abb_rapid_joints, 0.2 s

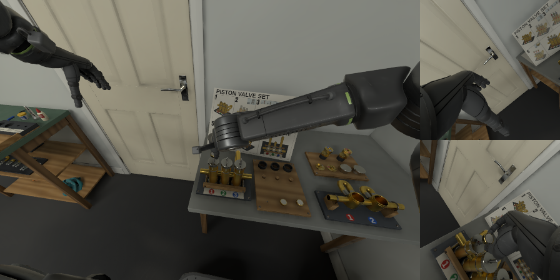R joints 119 13 -117 113 68 -55 91, 470 53 176, 0 0 -100, 94 34 0, 6, tips 6 29 102, 13 57 104, 6 38 52, -8 36 47, -18 35 43. L joints 168 75 -136 110 97 -81 31, 446 369 386, 0 0 -100, -100 0 0, 81, tips 13 10 103, 18 -89 104, 3 -90 105, -11 -90 102, -24 -88 86. Torso joints 697. Base. Camera 135 15 561, 72 11 -68, 15 -99 0
T_ROB_R: MoveAbsJ [118.8,13.3,-117.4,113.0,67.6,-54.8,91.0], vmax, fine, tool0;
T_ROB_R: g_MoveTo 6.1;
T_ROB_R: Set_thumb [6.5,28.7,102.3];
T_ROB_R: Set_index [13.4,56.6,104.1];
T_ROB_R: Set_middle [5.7,38.1,52.3];
T_ROB_R: Set_ring [-8.3,35.7,47.1];
T_ROB_R: Set_little [-18.4,35.0,42.8];
T_ROB_L: MoveAbsJ [167.9,74.9,-135.8,110.1,97.3,-81.2,30.5], vmax, fine, tool0;
T_ROB_L: g_MoveTo 80.6;
T_ROB_L: Set_thumb [12.6,10.4,103.3];
T_ROB_L: Set_index [17.7,-89.1,104.2];
T_ROB_L: Set_middle [3.4,-89.6,105.2];
T_ROB_L: Set_ring [-10.5,-90.1,102.1];
T_ROB_L: Set_little [-23.6,-87.9,85.7];
Set_torso [697.2];
Set_base [0.0,0.0,0.0];

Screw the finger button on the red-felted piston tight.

T_ROB_R: MoveAbsJ [118.5,14.1,-117.4,113.0,67.7,-53.3,88.0], vmax, fine, tool0;
T_ROB_R: g_MoveTo 0.0;
T_ROB_R: Set_thumb [22.0,68.6,74.3];
T_ROB_R: Set_index [24.0,10.9,71.5];
T_ROB_R: Set_middle [5.7,38.1,52.2];
T_ROB_R: Set_ring [-8.5,35.0,47.5];
T_ROB_R: Set_little [-18.1,35.0,42.7];
T_ROB_L: MoveAbsJ [168.0,75.1,-135.8,110.1,97.2,-81.3,30.4], vmax, fine, tool0;
Set_base [0.1,0.0,0.0];
